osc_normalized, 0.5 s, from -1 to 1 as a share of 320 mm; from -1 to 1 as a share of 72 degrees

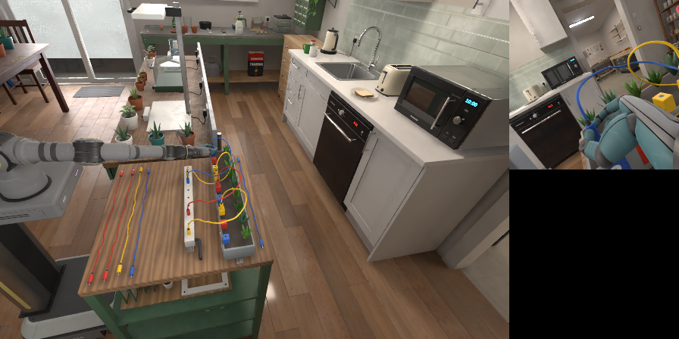R 753 191 903, 64 71 -28, 75 -67 1, 0, tips 18 30 90, 15 49 92, 6 37 53. Base. Camera 665 -833 1595, 22 75 -63, 97 -24 6

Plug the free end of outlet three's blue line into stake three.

[0.000, -0.002, -0.001, 0.000, 0.000, 0.000, 1.00, 0.000, 0.000, 0.000, -0.001, -0.002, -0.003, 0.000, 0.000, 0.000, 0.000, 0.000, 0.000]
